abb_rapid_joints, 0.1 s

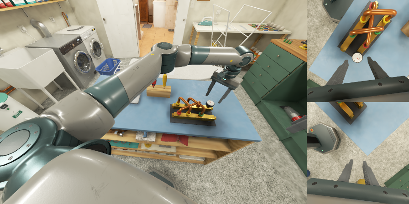R joints 106 60 -99 106 -81 93 -14, 569 -379 234, 0 0 -100, 86 -50 0, 36. L joints 91 -2 -93 60 -88 88 -139, 691 -89 148, 0 0 -100, 36 93 0, 72. Torso joints 777. Base. Head 28 49. Camera 125 34 618, 57 31 -76, 48 -88 0
T_ROB_R: MoveAbsJ [106.1,59.9,-98.7,105.9,-81.2,92.7,-14.1], vmax, fine, tool0;
T_ROB_R: g_MoveTo 36.1;
T_ROB_L: MoveAbsJ [91.1,-1.5,-92.6,60.5,-88.1,87.9,-139.2], vmax, fine, tool0;
T_ROB_L: g_MoveTo 72.0;
Set_torso [776.9];
Set_base [0.0,0.0,0.0];
Set_head [28.4,49.3];

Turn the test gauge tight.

T_ROB_L: MoveAbsJ [93.7,-1.8,-91.2,59.7,-86.3,90.6,-139.6], vmax, fine, tool0;
